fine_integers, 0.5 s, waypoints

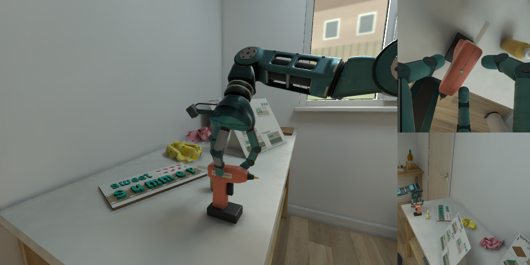R 419 129 128, 13 4 -99, 29 -96 0, 60, tips 0 -39 151, 32 19 150, -33 19 151. Base. Camera 153 463 287, 72 -67 -19, -68 -73 -3
41939,12910,12794,-30843,-4592,-2107,5980,0,-3925,15147,3236,1868,15035,-3290,1899,15113,0,0,0

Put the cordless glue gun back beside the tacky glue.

41962,12907,10074,-30830,-4573,-2162,6787,0,-4197,15004,3816,2252,14989,-3627,2090,14985,13,0,0
